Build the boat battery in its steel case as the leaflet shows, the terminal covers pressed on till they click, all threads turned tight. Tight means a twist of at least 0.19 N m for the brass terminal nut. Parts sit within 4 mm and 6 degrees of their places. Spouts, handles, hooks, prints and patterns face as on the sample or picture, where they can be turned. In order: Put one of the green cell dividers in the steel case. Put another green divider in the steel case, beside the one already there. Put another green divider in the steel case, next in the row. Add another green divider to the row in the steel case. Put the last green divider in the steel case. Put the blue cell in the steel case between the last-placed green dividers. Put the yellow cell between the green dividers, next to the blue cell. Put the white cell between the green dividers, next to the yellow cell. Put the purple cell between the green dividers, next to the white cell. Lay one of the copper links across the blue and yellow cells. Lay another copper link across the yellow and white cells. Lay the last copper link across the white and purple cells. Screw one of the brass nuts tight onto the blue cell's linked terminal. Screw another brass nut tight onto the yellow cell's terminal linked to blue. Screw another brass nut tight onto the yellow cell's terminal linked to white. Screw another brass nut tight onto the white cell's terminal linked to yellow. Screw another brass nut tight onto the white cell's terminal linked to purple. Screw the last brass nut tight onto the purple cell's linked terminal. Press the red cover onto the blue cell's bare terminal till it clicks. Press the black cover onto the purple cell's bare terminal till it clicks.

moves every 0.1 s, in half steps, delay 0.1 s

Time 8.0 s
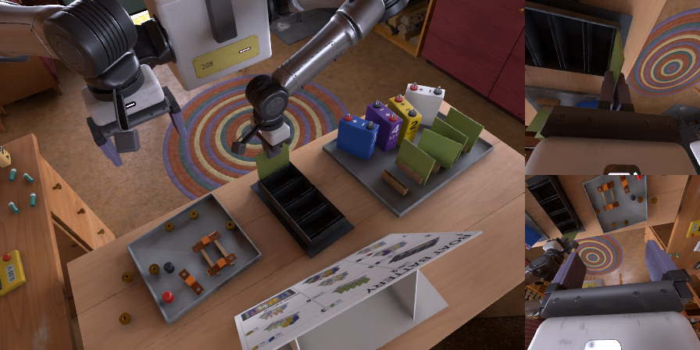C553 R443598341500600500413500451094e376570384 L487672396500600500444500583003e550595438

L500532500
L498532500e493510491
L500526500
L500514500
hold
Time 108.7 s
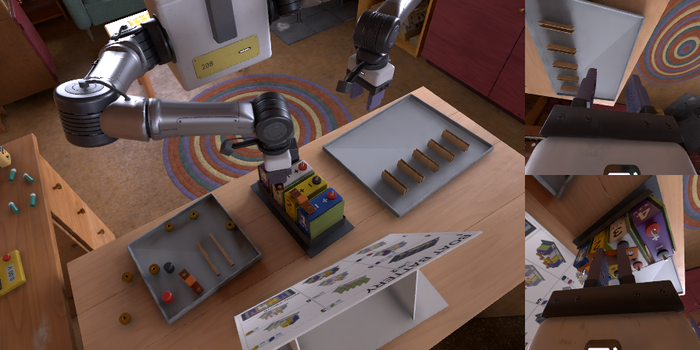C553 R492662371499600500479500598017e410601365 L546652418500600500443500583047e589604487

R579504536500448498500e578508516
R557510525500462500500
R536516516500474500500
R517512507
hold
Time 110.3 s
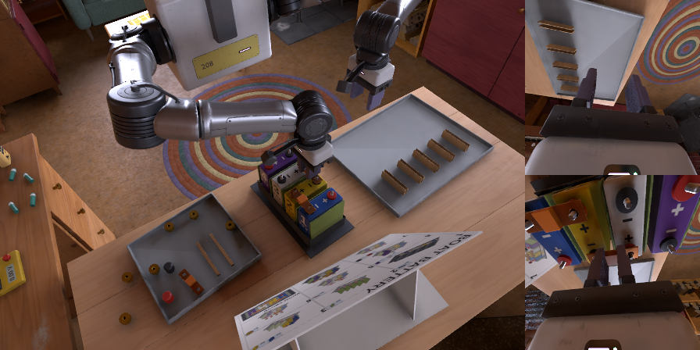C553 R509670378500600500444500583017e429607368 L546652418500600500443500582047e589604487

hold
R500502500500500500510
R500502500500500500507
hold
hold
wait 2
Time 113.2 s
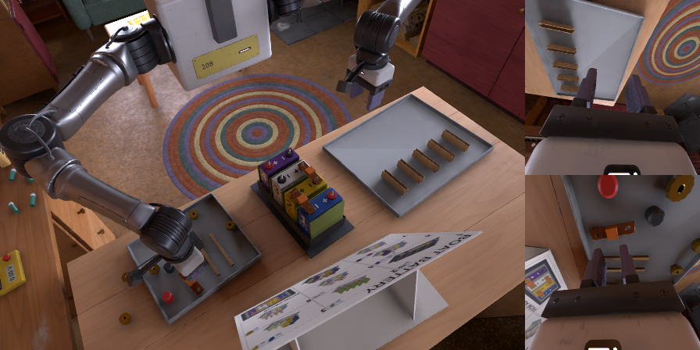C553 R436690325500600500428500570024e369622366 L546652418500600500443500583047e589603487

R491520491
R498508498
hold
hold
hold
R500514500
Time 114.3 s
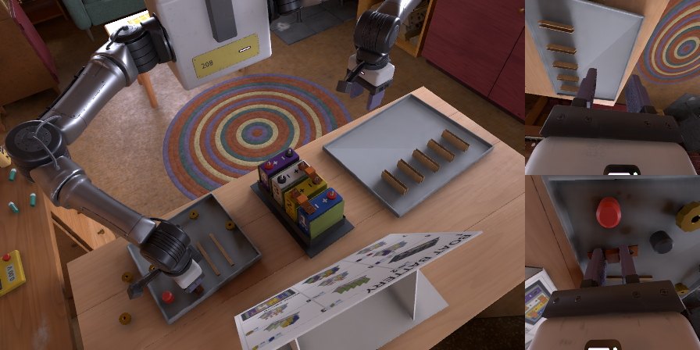C553 R435699324500600500428500569024e370625366 L546652418500600500443500582047e589603487

hold
hold
R500500500500500500476
hold
hold
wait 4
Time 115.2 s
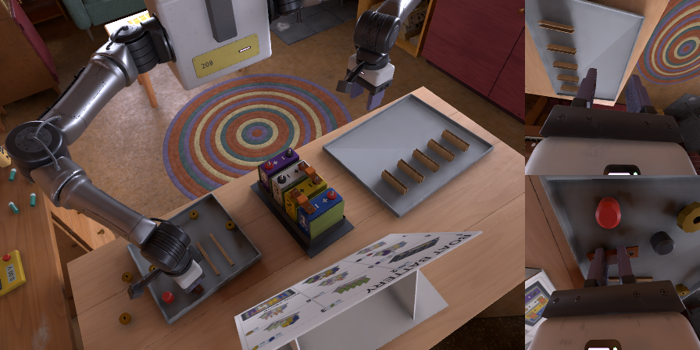C553 R435699324500600500428500569017e370625366 L546652418500600500443500583047e589603487

hold
R500486500
R502458500
R511438510
R528434529500502500500
R545444549500506500500e510466500
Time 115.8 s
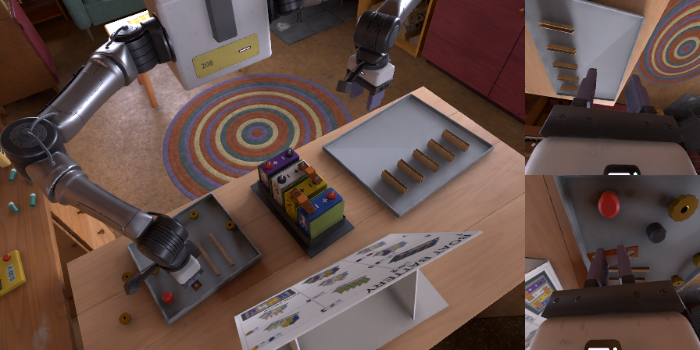C553 R436692325500600500428500569017e369622366 L546652418500600500443500583047e589603487

R563452566500508500500
R570458573502508500500
R573460576502508500500
R573462578500508500500
R571462578500508500500e550470493
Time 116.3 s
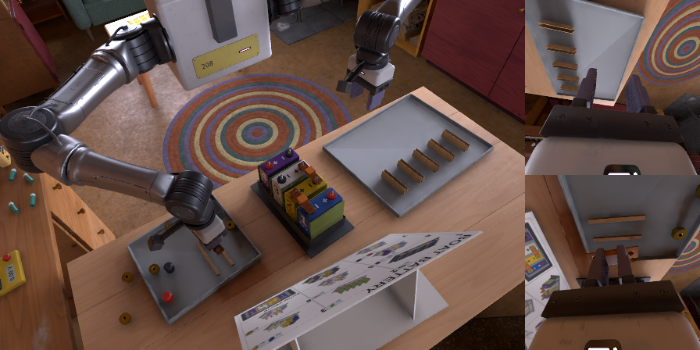C553 R452679342500600500433500574017e375615365 L546652418500600500443500583047e589603487

R571462578500508500500e557468495
R573460576502508500500e559468497
R573462576502506500500
R571462576500506498500
R569466575500508498500
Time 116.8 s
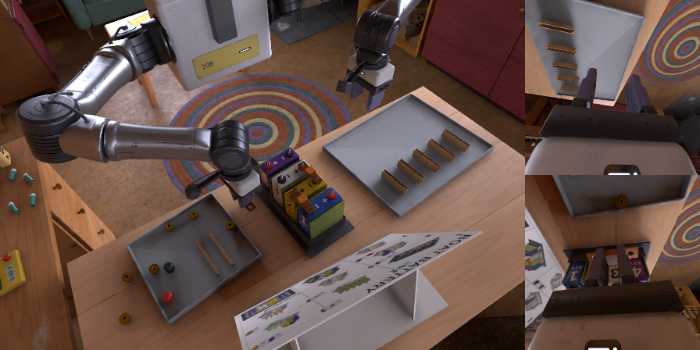C553 R471668362500600500438500578017e391607364 L546652418500600500443500583047e589604487

R566472571500508500500
R554486557500506500500
R538504540e546492505
R521510523502502500500
R509506509
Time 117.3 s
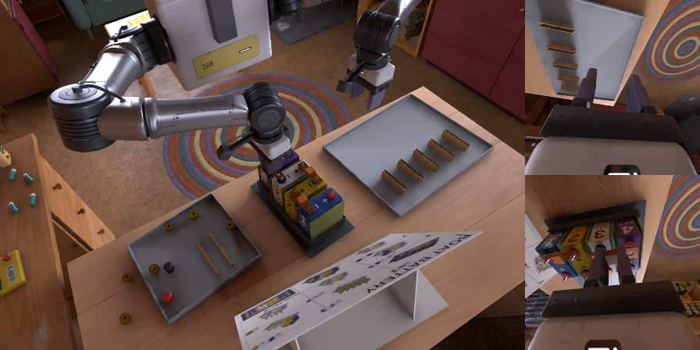C553 R487663379500600500443500582017e408603365 L546652418500600500443500583047e589604487

hold
hold
hold
R500508498
R500514498
R500518500500500498500
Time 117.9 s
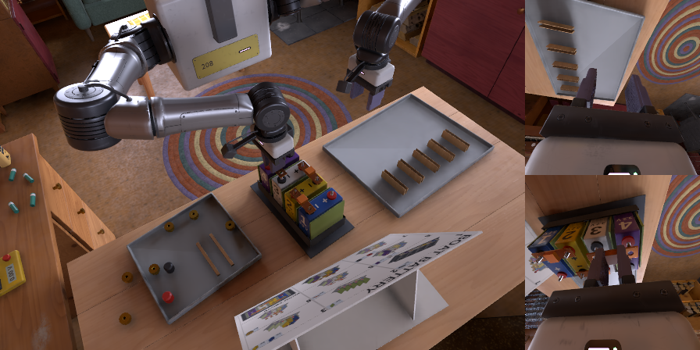C553 R488665380500600500443500582017e409603365 L546652418500600500443500583047e589604487

R500518500
R498518500
R500516500
R500510500
hold
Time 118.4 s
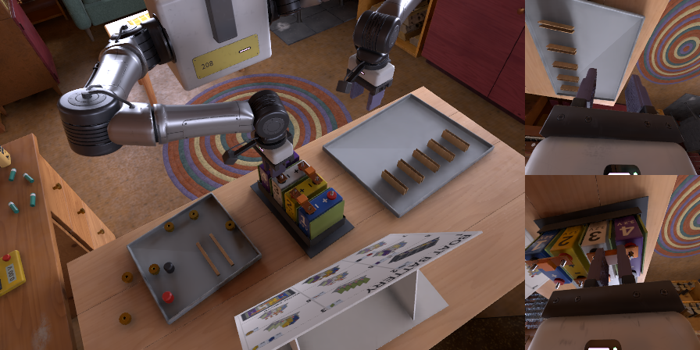C553 R488669380501600500443500582017e409606364 L546652418500600500443500582047e589604487

hold
R500502500500500500510
R500502500500500500507
hold
hold
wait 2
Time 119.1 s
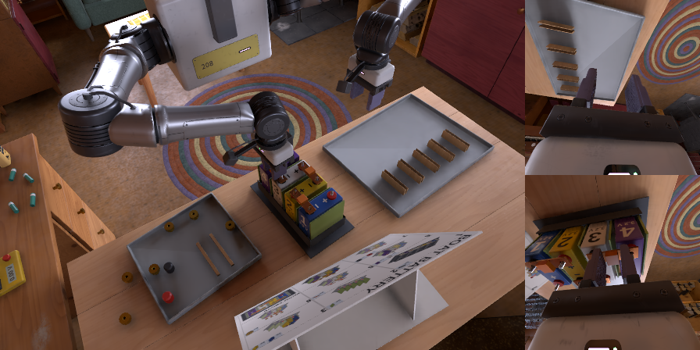C553 R488670380501600500443500582027e409606364 L546652418500600500443500583047e589604487

hold
hold
hold
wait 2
R494480499500496500500
R484462498500490500500
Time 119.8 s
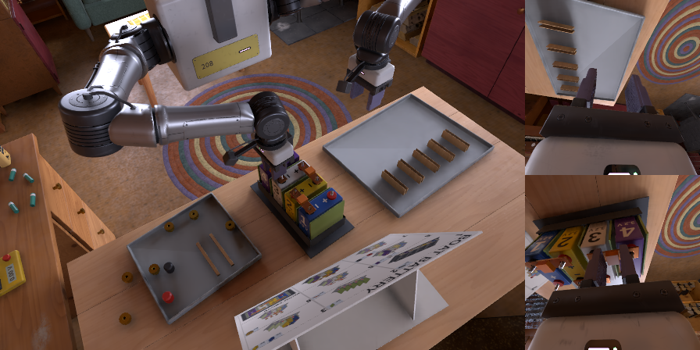C553 R488670380501600500443500582024e409606364 L546652418500600500443500583047e589604487

R461466490498476500500
R439484487498460500500
R422508484500448500500e421508498
R412530480500442502500
R410544480500440502500
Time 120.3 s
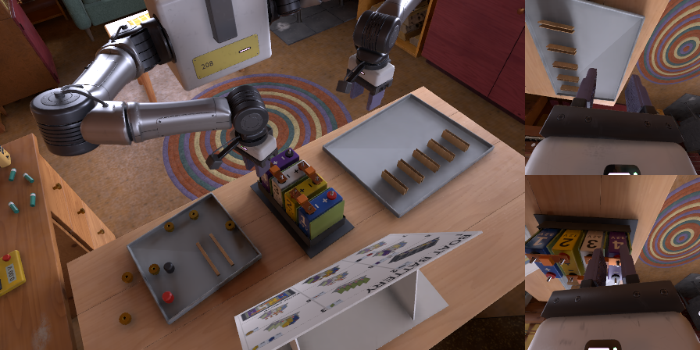C553 R473666377501600500419501559024e391606364 L546652418500600500443500583047e589604487

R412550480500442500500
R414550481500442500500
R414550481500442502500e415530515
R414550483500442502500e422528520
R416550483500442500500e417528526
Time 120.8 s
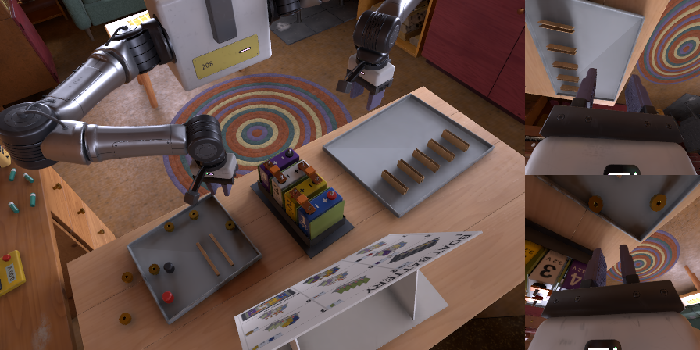C553 R452677372500600500401500514024e372614366 L546652418500600500443500582047e589604487

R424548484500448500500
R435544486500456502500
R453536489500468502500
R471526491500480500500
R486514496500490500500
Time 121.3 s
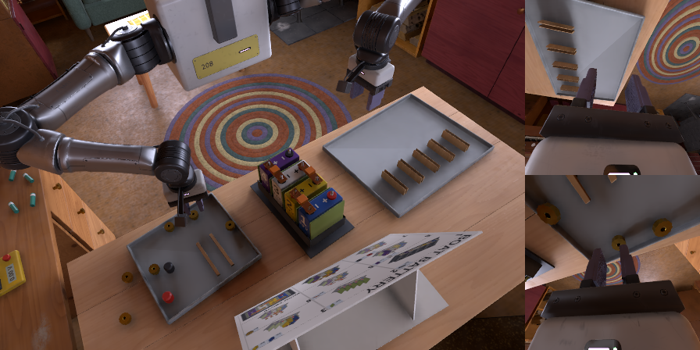C553 R433689368500600500404500471024e355621372 L546652418500600500443500583047e589604487

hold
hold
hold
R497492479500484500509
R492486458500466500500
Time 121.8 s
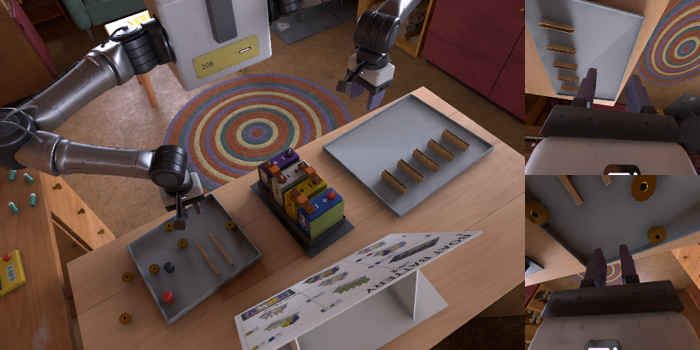C553 R432691368500600500406500466024e354622373 L546652418500600500443500582047e589604487

R486490443500456500500
R487500441500452500500
R489510454500460500500e504498499
R493512467498470500500
R497508483498484500500
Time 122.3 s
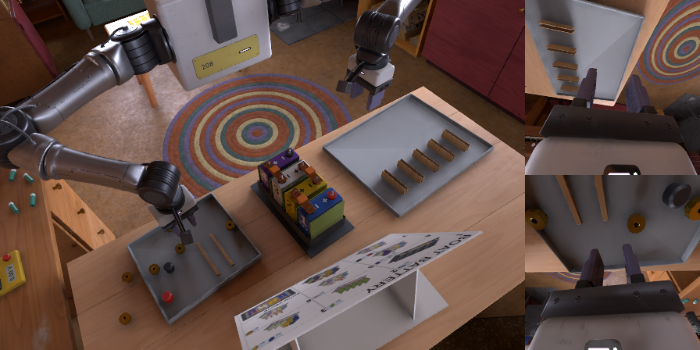C553 R429690355500600501424500435033e353621374 L546652418500600500443500583047e589604487

hold
hold
R500500500
R499500496
R495494479
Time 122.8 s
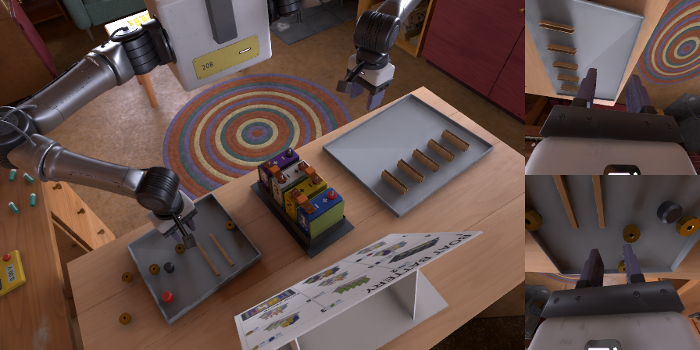C553 R428691353500600500429500430033e353621374 L546652418500600500443500582047e589604487

R492490460
R491496456
R493506465
R497508481
R499504494
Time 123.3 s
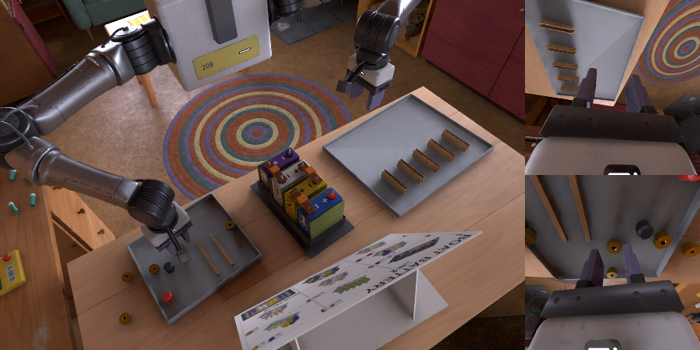C553 R426691344500600500429500430033e354621373 L546652418500600500443500583047e589604487

hold
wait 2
R498514500
R498528500
R500532502
R500524500
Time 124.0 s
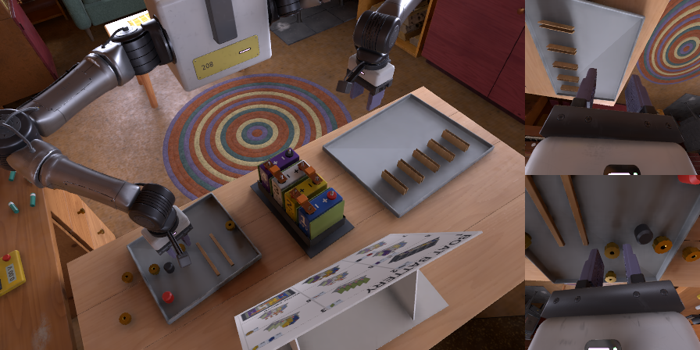C553 R426694344500600500429500430033e354623373 L546652418500600500443500583047e589604487

R500512500
R500504500
hold
hold
R500500500500500500467
hold
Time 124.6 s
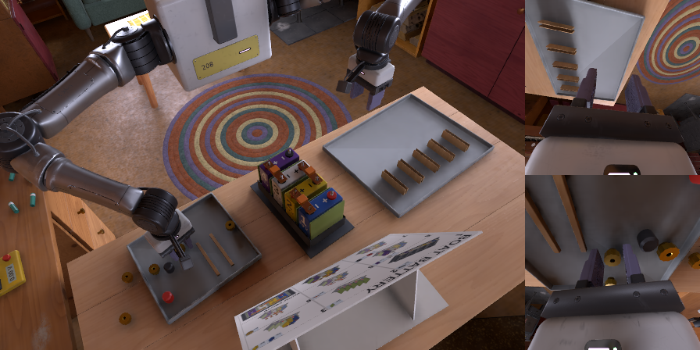C553 R426698344500600500429500430033e355624372 L546652418500600500443500583047e589604487

hold
hold
hold
hold
R500494500
R502474500
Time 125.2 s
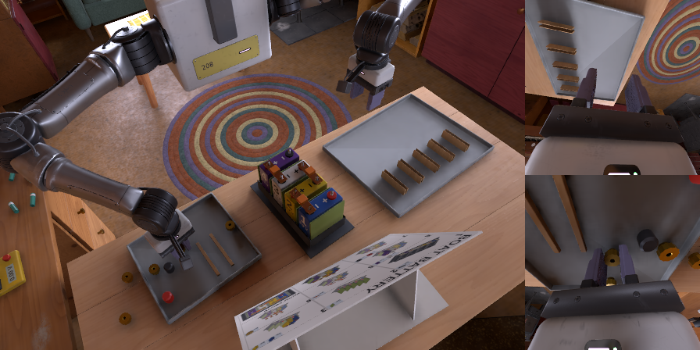C553 R426698344500600500429500430022e355624372 L546652418500600500443500583047e589604487

R506452499
R522440501500498500500e509470497
R544440505500494500500
R570448507500490500500
R588458509502488500500
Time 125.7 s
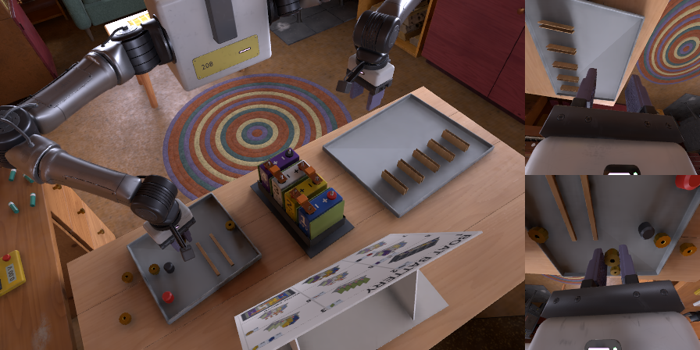C553 R431686344500600500430500428022e357619372 L546652418500600500443500583047e589604487

R597462511500486500500
R599464511500486500500
R597466511500488500500e588474479
R597464511500488500500
R598464509500486498500
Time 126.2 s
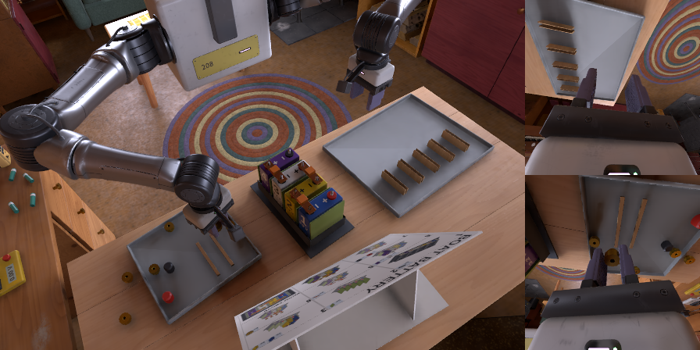C553 R456676347500600500439500421022e378613365 L546652418500600500443500583047e589604487

R598464509500486498500
R597464511500488500500
R597464511498488500500
R597466511498486500500
R595468511500486500500e595486513
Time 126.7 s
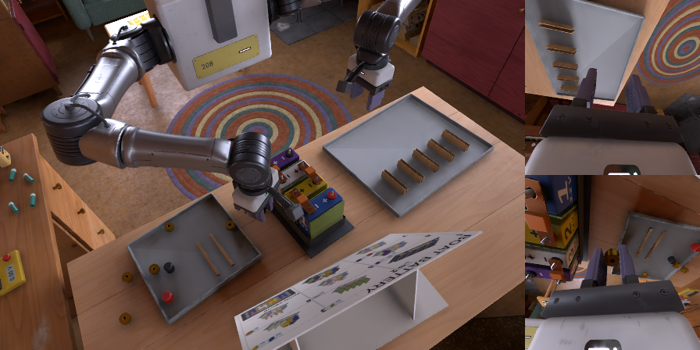C553 R482666349500600500449500414022e402609363 L546652418500600500443500583047e589604487

R590478510500488500500e589492516
R582488509500490498500e580500516
R560504507500492498500e559506513
R538512504498494500500
R518510501
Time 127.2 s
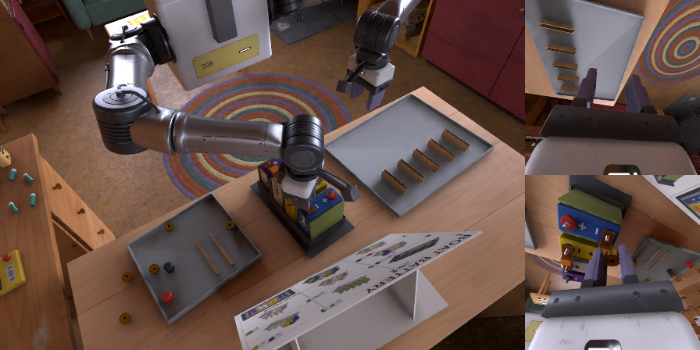C553 R505661352500600501458500409022e424608367 L546652418500600500443500583047e589603487

R506504501
R500500500
hold
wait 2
R500508500
R498518500
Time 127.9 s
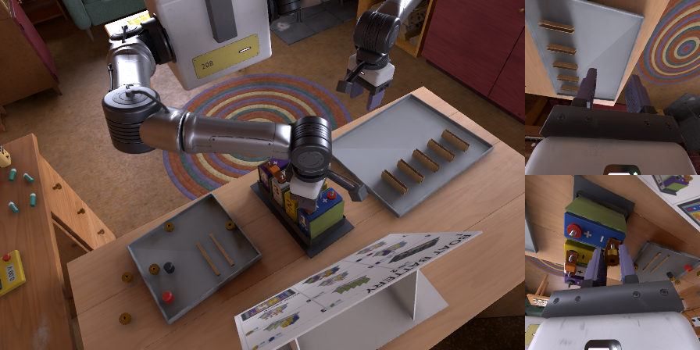C553 R507663352500600500460500409022e427609367 L546652418500600500443500583047e589603487

R498522500
R500518500500504500500
R500510500500530500500
R500504500500558500500
R500502500500586500500
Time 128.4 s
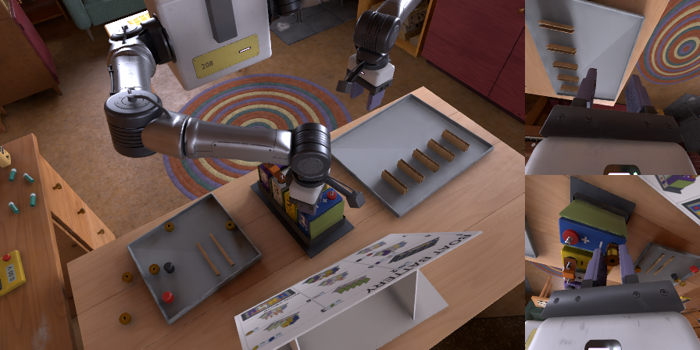C553 R507667352500600500452500412022e427611367 L546652418500600500443500582047e589603487

R500502500500604500500
R500502500500612500500e503486505
R500502500500612500500
R500502500500612500500
R500502500500614500500e503484505
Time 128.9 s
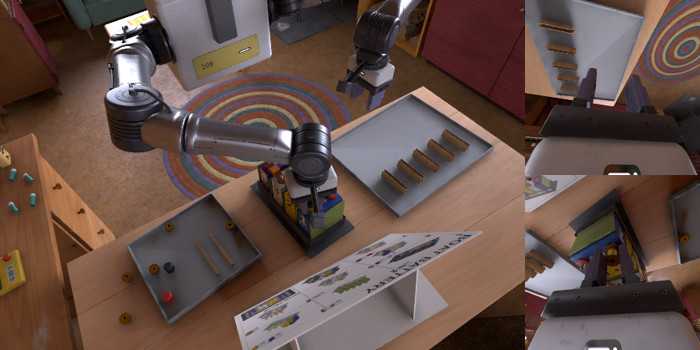C553 R507667352500600500401500486022e428608368 L546652418500600500443500582047e589604487

R500502500500614500500
R500502500500614500500
R500502500500612500500
R500502500500612500500e505482507
R500502500500614500500
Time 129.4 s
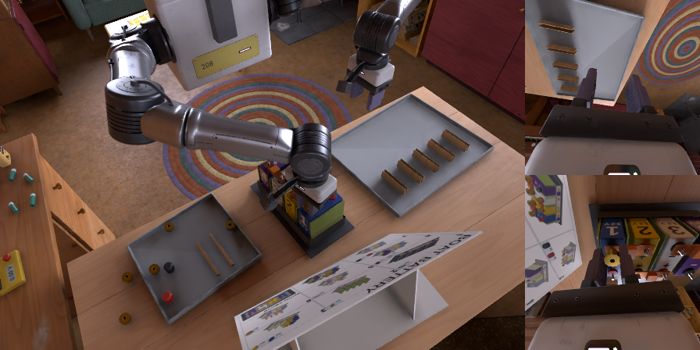C553 R507667352500600500446500584022e429603369 L546652418500600500443500583047e589604487

R500502500500614500500
R500502500500614500500e507480509
R500502500500612500500
R500502500500612500500
R500502500500614500500
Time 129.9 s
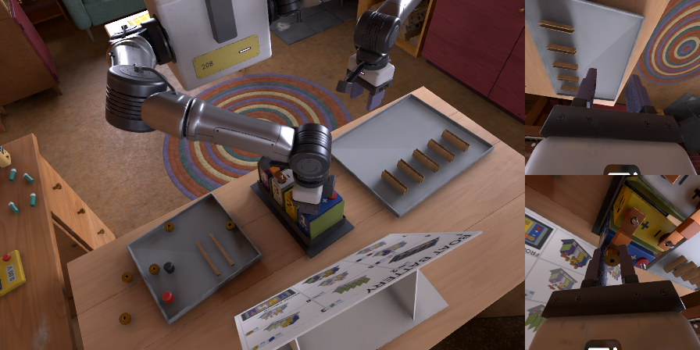C553 R507667352500600500546500589022e431598372 L546652418500600500443500583047e589604487

R500502500500614500500e510478512
R500502500500612500500
R500502500500612500500e503492505
R500502500500610500500
R500502500500596500500e497508495
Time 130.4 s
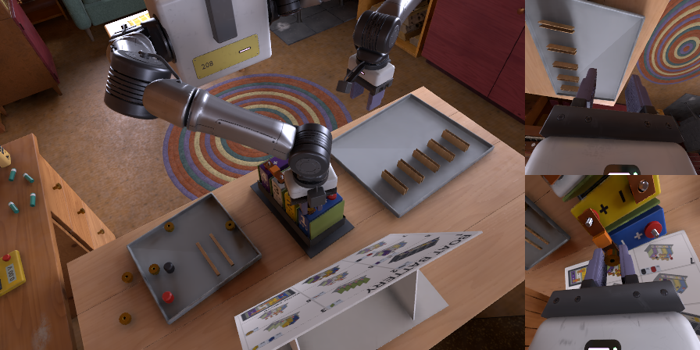C553 R507667352500600500599500515022e432595373 L546652418500600500443500583047e589604487

R500502500500576500500
R500502500500544500500
hold
hold
hold
